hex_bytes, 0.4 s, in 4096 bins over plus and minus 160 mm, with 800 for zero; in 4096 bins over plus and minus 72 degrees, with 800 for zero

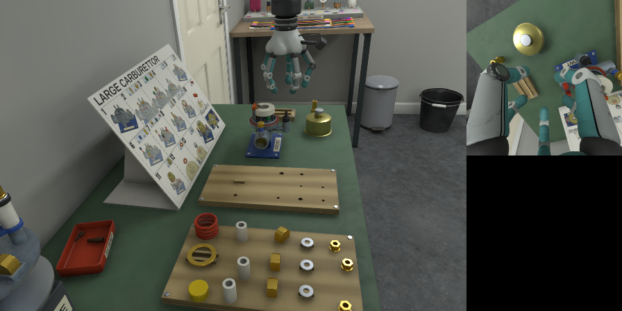R 122 347 949, 0 100 0, -100 0 -2, 74, tips 0 -51 147, 38 -12 147, 25 34 147, -25 34 147, -38 -13 147. Base. Camera 492, -4 51 86, 100 7 0

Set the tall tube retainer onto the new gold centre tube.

68364F8D67FD809799BDF8008B57FE78381F8027AA77F80085778880087D82B802800800800
